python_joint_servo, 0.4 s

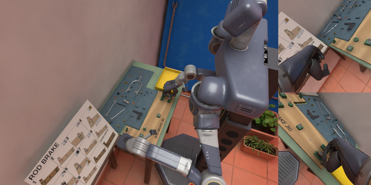R joints 4 -34 -26 130 -15 -68 1, 268 -92 40, -9 -3 -100, 96 26 -10, 0, tips 18 37 106, 20 52 108, 7 45 63, -10 43 56, -22 41 51. L joints -66 -51 76 111 66 -59 -29, 361 339 66, 0 0 -100, -91 42 0, 8, tips 18 -30 106, 18 -64 108, 6 -43 74, -10 -40 66, -22 -39 60. Torso joints 656. Base. Camera 138 705 1005, 26 -59 -76, -92 -39 0
right.servo_j([0.064, -0.586, -0.453, 2.271, -0.264, -1.179, 0.018])
right.gripper.move(0.000)
right.move_thumb(0.018, 0.037, 0.106)
right.move_index(0.020, 0.052, 0.108)
right.move_middle(0.007, 0.045, 0.063)
right.move_ring(-0.010, 0.043, 0.056)
right.move_little(-0.022, 0.041, 0.051)
left.servo_j([-1.151, -0.898, 1.324, 1.932, 1.158, -1.030, -0.502])
left.gripper.move(0.008)
left.move_thumb(0.018, -0.030, 0.106)
left.move_index(0.018, -0.064, 0.108)
left.move_middle(0.006, -0.043, 0.074)
left.move_ring(-0.010, -0.040, 0.066)
left.move_little(-0.022, -0.039, 0.060)
torso.move(0.656)
base.move(0.000, 0.000, 0.000)

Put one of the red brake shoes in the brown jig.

right.servo_j([0.057, -0.614, -0.429, 2.239, -0.261, -1.120, 0.017])
right.move_thumb(0.019, 0.042, 0.103)
right.move_index(0.020, 0.047, 0.105)
right.move_ring(-0.011, 0.042, 0.056)
right.move_little(-0.021, 0.041, 0.051)
left.gripper.move(0.009)
left.move_index(0.018, -0.063, 0.108)
left.move_middle(0.006, -0.043, 0.073)
left.move_ring(-0.010, -0.040, 0.065)
left.move_little(-0.021, -0.039, 0.059)
